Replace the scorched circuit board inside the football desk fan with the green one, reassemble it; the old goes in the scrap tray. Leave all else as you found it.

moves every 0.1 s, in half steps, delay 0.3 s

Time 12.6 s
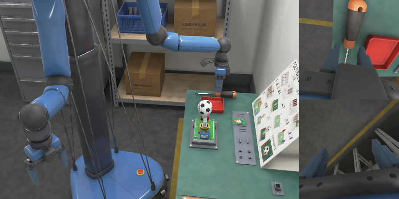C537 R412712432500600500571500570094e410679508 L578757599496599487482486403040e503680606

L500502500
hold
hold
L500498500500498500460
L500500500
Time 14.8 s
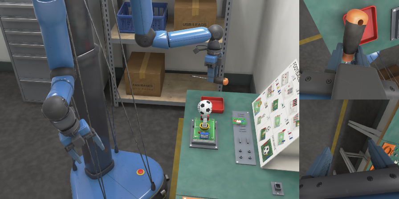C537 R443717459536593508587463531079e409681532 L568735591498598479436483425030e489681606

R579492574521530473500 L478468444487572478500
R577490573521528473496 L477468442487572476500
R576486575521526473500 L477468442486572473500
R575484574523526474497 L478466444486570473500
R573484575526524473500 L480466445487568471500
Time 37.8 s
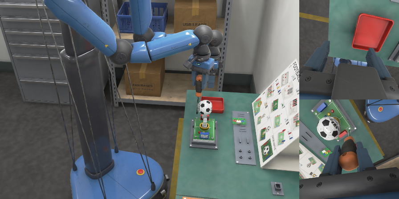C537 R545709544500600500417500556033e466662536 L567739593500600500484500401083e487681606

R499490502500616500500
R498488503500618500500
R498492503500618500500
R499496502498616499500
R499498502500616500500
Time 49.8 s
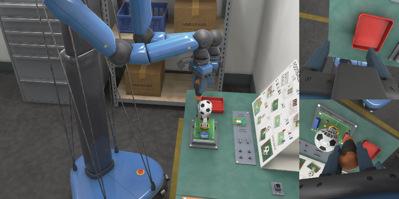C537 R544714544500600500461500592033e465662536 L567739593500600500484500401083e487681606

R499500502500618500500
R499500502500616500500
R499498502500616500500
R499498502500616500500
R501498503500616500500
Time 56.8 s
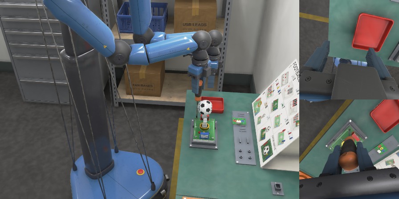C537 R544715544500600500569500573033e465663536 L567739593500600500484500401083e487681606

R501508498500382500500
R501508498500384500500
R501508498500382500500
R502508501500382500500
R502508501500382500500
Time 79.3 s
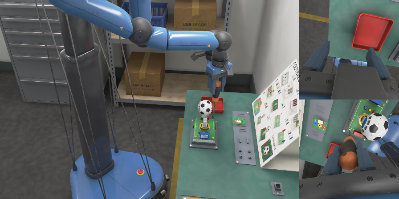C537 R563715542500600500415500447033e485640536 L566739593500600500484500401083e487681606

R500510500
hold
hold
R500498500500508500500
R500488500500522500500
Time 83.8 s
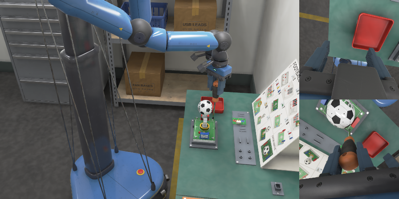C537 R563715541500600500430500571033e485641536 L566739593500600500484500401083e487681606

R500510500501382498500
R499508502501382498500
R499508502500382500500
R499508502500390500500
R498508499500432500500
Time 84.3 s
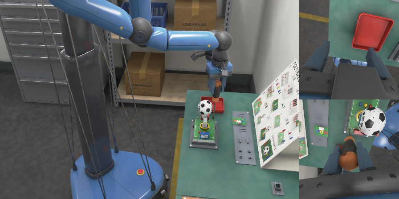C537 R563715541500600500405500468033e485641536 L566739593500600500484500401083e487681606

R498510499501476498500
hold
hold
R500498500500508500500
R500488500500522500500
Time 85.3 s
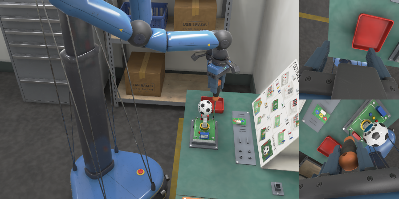C537 R563714542500600500421500438033e484643536 L567739593500600500484500401083e487681606

R499498497499616502500
R498500499500618500500
R498500499500616500500
R498498499500616500500
R497498501500618500500
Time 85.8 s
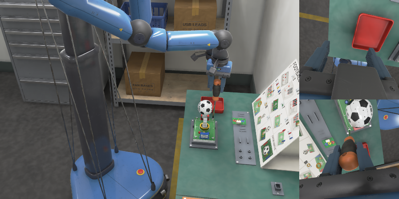C537 R563713541500600500408500540033e484642536 L567739593500600500484500401083e487681606

R497500501500616500500
R497500501500616500500
R497500501500618500500
R497500501499618502500
R499498502499616502500
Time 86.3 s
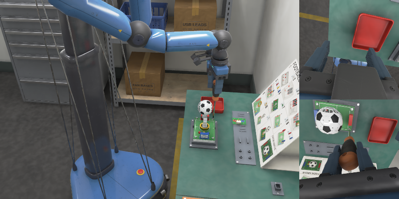C537 R562713541500600500496500600033e483643535 L567739593500600500484500401083e487681606

R499498502500616500500
R499498502500616500500
R499500502500616500500
R501498503498618499500
R501500503498618499500
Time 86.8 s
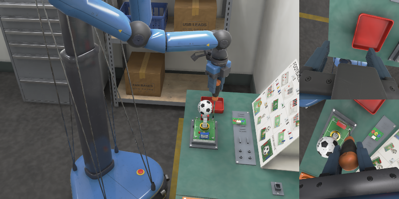C537 R562714541500600500588500547033e483643536 L567739593500600500484500401083e487681606

R502498501500616500500
R500500500500600500500
R500510500500518500500
R498520499500428500500
R498514499500390500500
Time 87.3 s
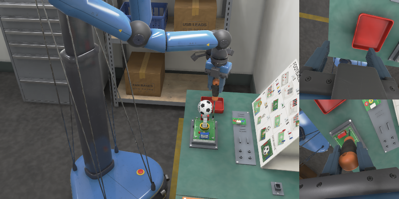C537 R562713542500600500581500442033e483643536 L567739593500600500484500401083e487681606

R497510498500384500500
R498510496501382498500
R499510497500382500500
R499510497500382500500
R499510497500382500500
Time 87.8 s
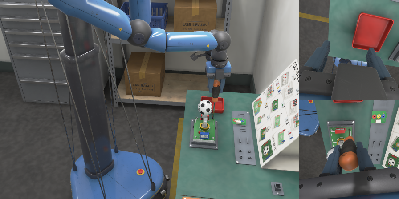C537 R562715542500600500600500499033e484642536 L566739593500600500484500401083e487681606

R499510497500382500500
R499510497500382500500
R501510498500382500500
R501510498500382500500
R501510498500382500500
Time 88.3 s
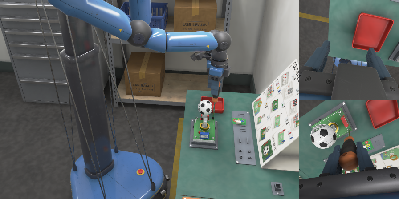C537 R562715541500600500534500594033e484642536 L566739593500600500484500401083e487681606

R501508498500382500500
R501508498500382500500
R500508500500382500500
R500508500501382498500
R500508500501382498500
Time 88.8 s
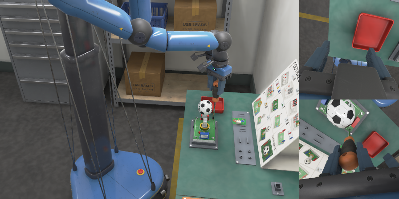C537 R563715541500600500430500571033e485641535 L566739593500600500484500401083e487681606

R499508502500382500500
R499508502498384499500
R499508502500382500500
R500508500500390500500
R498508499501432498500
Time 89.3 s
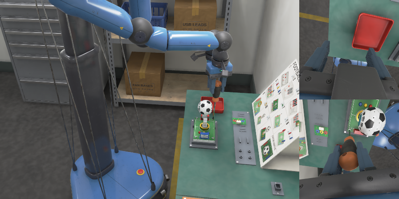C537 R563715541500600500402500479033e485640536 L566739593500600500484500401083e487681606

R498508499501476498500
hold
hold
R500492500
R501480498500508500500
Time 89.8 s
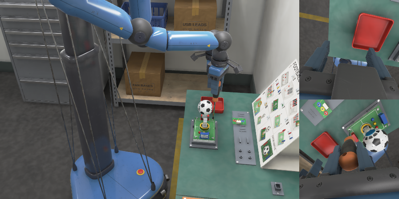C537 R563715542500600500443500418033e485641536 L566739593500600500484500401083e487681606

R505478491500548500500
R509482482500590500500
R511486471500608500500
R510486464499610502500
R509486459499610502500
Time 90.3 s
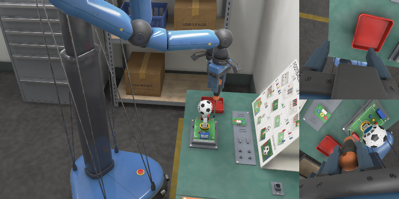C537 R563712541500600500431500428033e484642535 L567739593500600500484500401083e487681606

R508484453498610499500
R499486452500610500500
R491488453500612500500
R489490456500612500500
R491490457500610500500
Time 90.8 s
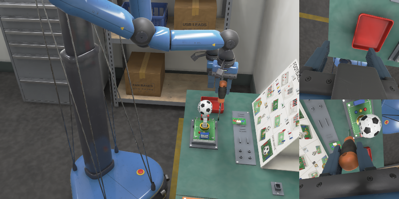C537 R566708529500600500406500534033e487638530 L567739593500600500484500401083e487681606

R486490461499610502500
R484492465499612502500
R480494471500612500500
R477496476500610500500
R478498482500610500500
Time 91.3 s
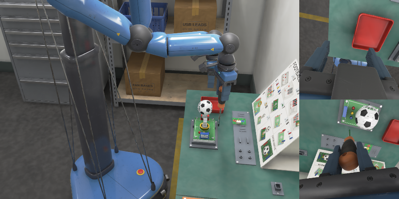C537 R563705517500600500485500599033e484642524 L567739593500600500484500401083e487681606

R482498487500612500500
R486502492500612500500
R490506496499612502500
R497506498499612502500
R499506502500610500500
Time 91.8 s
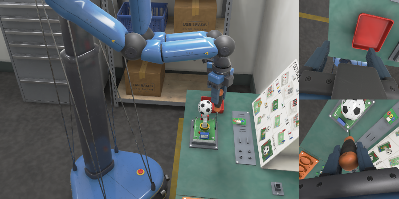C537 R558705512500600500573500569033e479648522 L567739593500600500484500401083e487681606

R501504503498610499500
R501502503498612499500
R500500500500612500500
R500500500500604500500
R502500501500564500500
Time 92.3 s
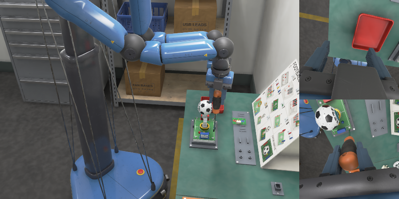C537 R557707512500600500595500470033e478650522 L567739593500600500484500401083e487681606

hold
R500498500
hold
hold
hold
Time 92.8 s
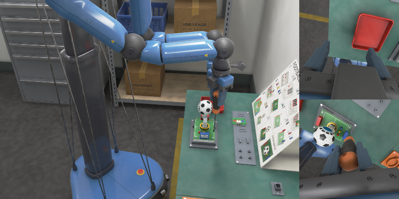C537 R558707512500600500552500415033e478649522 L567739593500600500484500401083e487681606

R497522501500502500500
R497542501
R497538501
R500524500499490497500
R500520500499450497500
R497518501500406500500
R498512499500388500500
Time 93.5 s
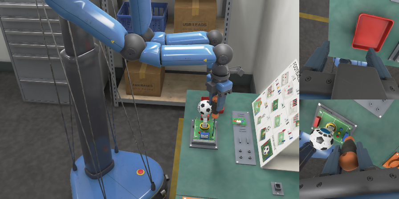C537 R557713512499600500551500414033e478649522 L567739593500600500484500401083e487681606

R497512498500384500500
R498510496500382500500
R499510497500382500500
R499510497500382500500
R499510497500382500500
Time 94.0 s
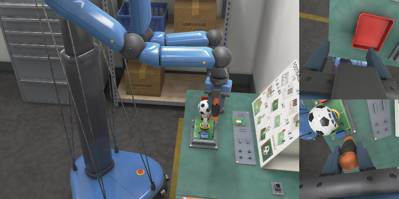C537 R557716512500600500598500479033e478649522 L566739594500600500484500401083e487681606

R499510497500384500500
R499510497500384500500
R501510498500382500500
R501510498500382500500
R501510498500382500500
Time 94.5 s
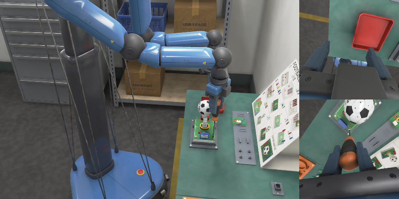C537 R557716511500600500561500579033e478649521 L566739594500600500484500401083e487681606

R501510498500382500500
R500510500498384499500
R500510500498384499500
R502510501500382500500
R502510501500382500500
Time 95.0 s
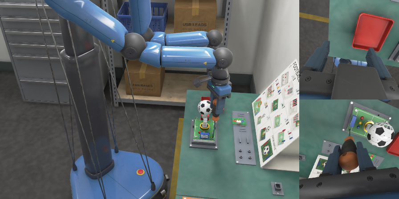C537 R557716511500600500465500594033e479648521 L566739594500600500484500401083e487681606

R500510500500384500500
R499510502500384500500
R499508502501382498500
R499508502501390498500
R499510502500432500500
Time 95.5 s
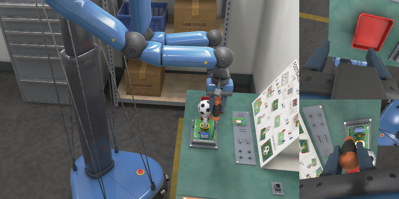C537 R558716511500600500400500499033e480648521 L566739593500600500484500401083e487681606

hold
hold
R498510499501500498500
hold
hold
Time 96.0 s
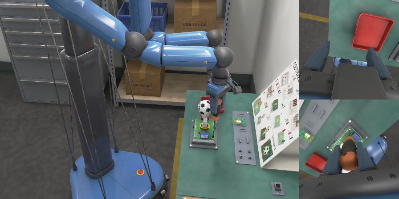C537 R558716512500600500428500431033e480648521 L566739593500600500484500401083e487681606

R500500500500510500500
R500492500500524500500
R501490498500554500500
R501492498500584500500
R498496499500602500500
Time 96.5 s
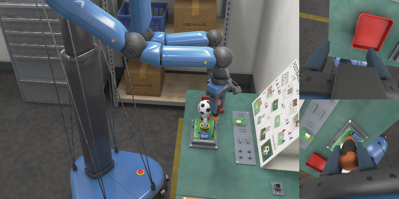C537 R558716512500600500426500433033e479648521 L566739593500600500484500401083e487681606

R498498499500612500500
R498498499500616500500
R499498497500616500500
R498500499500616500500
R498500499500616500500
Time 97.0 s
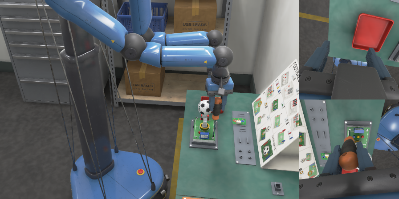C537 R558715511500600500400500506033e479649521 L567739593500600500484500401083e487681606

R497500501500616500500
R497498501500616500500
R497498501500618500500
R497500501500618500500
R497500501500616500500
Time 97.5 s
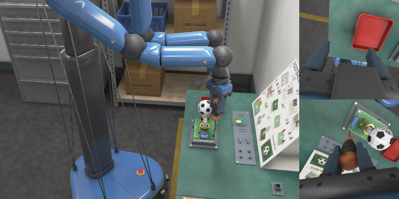C537 R558715511500600500451500587033e478649521 L567739593500600500484500401083e487681606

R499498502500616500500
R499498502500616500500
R499500502500618500500
R499500502501618498500
R501498503501616498500
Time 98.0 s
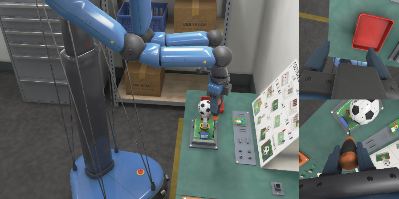C537 R557715511500600500557500582033e478650521 L567739593500600500484500401083e487681606

R499498502500616500500
R499500502500616500500
R501500503500616500500
R502500501500600500500
R500508500500518500500
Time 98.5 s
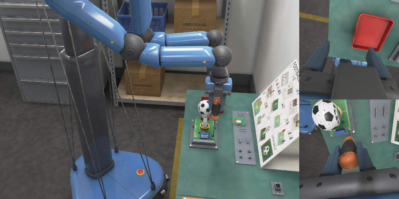C537 R557714511500600500599500484033e478650522 L567739593500600500484500401083e487681606

R498516499500430500500
R498512499500392500500
R497510498500384500500
R497510498500382500500
R499510497500382500500
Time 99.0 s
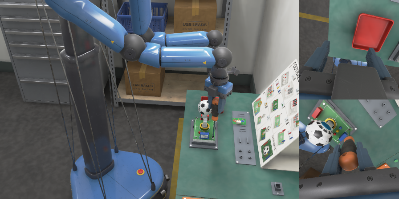C537 R557716512500600500580500439033e478649522 L567739593500600500484500401083e487681606

R499510497500382500500
R499510497500380500500
R499510497500380500500
R499510497500382500500
R499510497500382500500
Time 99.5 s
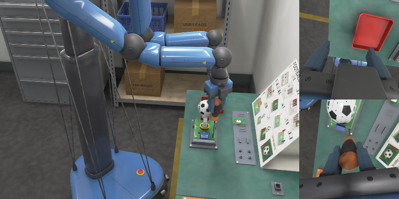C537 R557716511500600500594500534033e478649521 L566739593500600500484500401083e487681606

R501508498500382500500
R501508498498382499500
R501508498498382499500
R501508498498382499500
R502508501498382499500
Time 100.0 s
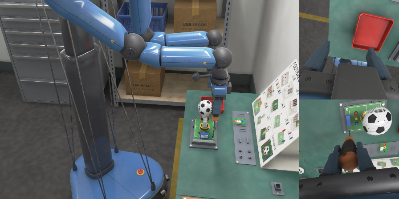C537 R557716511500600500498500600033e479649521 L566739594500600500484500401083e487681606

R502508501498382499500
R502508501500382500500
R500508500500382500500
R500508500500382500500
R499508502500382500500
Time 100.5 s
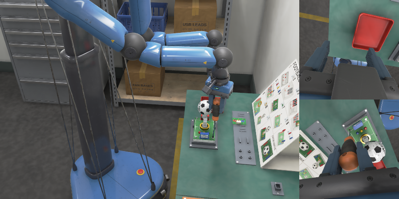C537 R558716511500600500409500542033e479648521 L566739594500600500484500401083e487681606

R499508502498390499500
R499508502498432499500
R498508499501476498500
hold
hold
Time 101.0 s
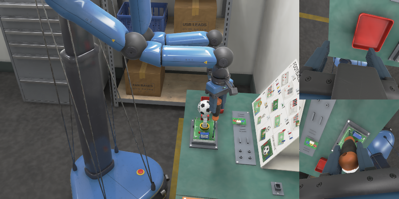C537 R558716511500600500415500447033e479648521 L567739593500600500484500401083e487681606

R500498500500508500500
R500490500500522500500
R501490498500552500500
R501494498500584500500
R498496499500602500500
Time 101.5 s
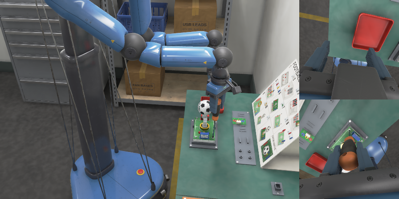C537 R558716511500600500427500431033e479649521 L566739593500600500484500401083e487681606

R498498499500612500500
R499500497499616502500
R499498497499616502500
R498498499500616500500
R497500501500616500500
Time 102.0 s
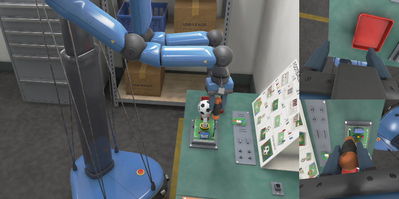C537 R558714511501600500400501494033e478649521 L567739593500600500484500401083e487681606

R497500501500618500500
R497498501500618500500
R497498501500616500500
R497500501500616500500
R499500502500616500500
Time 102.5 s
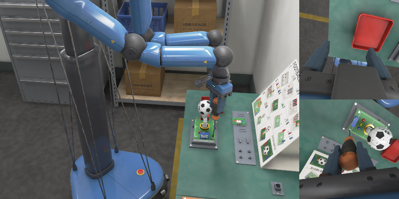C537 R557714511500600500462500592033e478649521 L567739593500600500484500401083e487681606

R499498502500616500500
R499498502500618500500
R499500502500618500500
R499500502500616500500
R499498502500616500500
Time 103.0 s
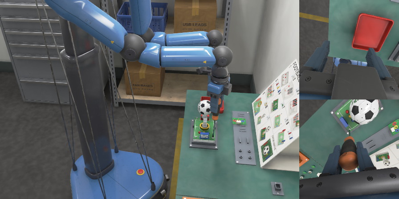C537 R557714511500600500558500582033e478650521 L567739593500600500484500401083e487681606

R499498502500616500500
R501500503498616499500
R501500503498618499500
R502500501500600500500
R500510500500518500500
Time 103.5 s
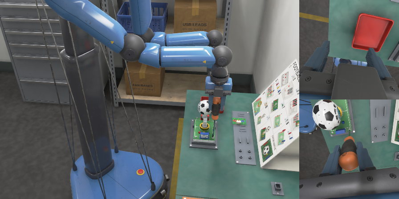C537 R557714511500600500596500473033e478650521 L567739593500600500484500401083e487681606

R498516499500430500500
R497512498500390500500
R497510498500384500500
R498510496500382500500
R499510497500382500500
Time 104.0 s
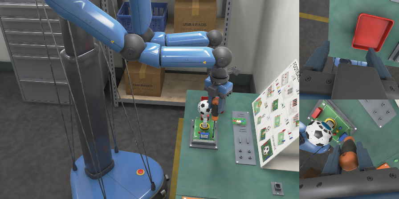C537 R557716512500600500579500439033e478649522 L567739593500600500484500401083e487681606

R499510497500382500500
R499510497500382500500
R499510497498382499500
R499510497498382499500
R501510498498382499500
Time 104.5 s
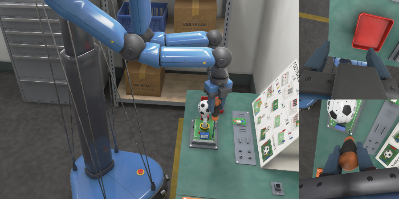C537 R557716511500600500589500545033e478649521 L566739593500600500484500401083e487681606

R502510497500382500500
R502510497500382500500
R501510498498382499500
R500510500498382499500
R502510501498382499500
